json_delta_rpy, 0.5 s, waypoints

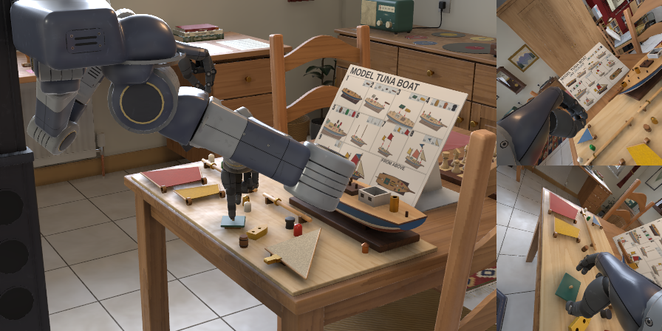R 385 46 57, 0 0 -100, 56 83 0, 65, tips 15 7 124, 24 87 125, 7 87 125, -10 40 66, -21 39 59. L 453 288 263, 33 -9 -94, -91 25 -34, 0, tips 15 -42 124, 24 -50 125, 6 -50 125, -10 -41 60, -22 -41 55. Base. Camera -359 -1230 651, 50 81 -32, 85 -52 -1

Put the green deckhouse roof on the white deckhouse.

{"right": {"position": {"x": -0.6, "y": 0.2, "z": -21.5}, "rotation": {"roll": -0.5, "pitch": 0.4, "yaw": -0.5}, "grip": 0.65, "thumb": {"thumb_x": 0.0, "thumb_y": 2.1, "thumb_z": 0.0}, "index": {"index_x": -0.1, "index_y": -0.6, "index_z": 0.0}, "middle": {"middle_x": 0.0, "middle_y": -0.1, "middle_z": 1.0}, "ring": {"ring_x": -0.1, "ring_y": 0.1, "ring_z": -0.4}, "little": {"little_x": 0.3, "little_y": 0.0, "little_z": 0.0}}, "left": {"position": {"x": -0.3, "y": -0.1, "z": 0.1}, "thumb": {"thumb_x": -0.1, "thumb_y": -3.0, "thumb_z": -1.0}, "index": {"index_x": 0.0, "index_y": 1.5, "index_z": -0.3}, "middle": {"middle_x": 0.0, "middle_y": 2.0, "middle_z": -0.3}, "ring": {"ring_x": -0.1, "ring_y": 0.0, "ring_z": -0.1}, "little": {"little_x": 0.3, "little_y": 0.0, "little_z": 0.1}}}
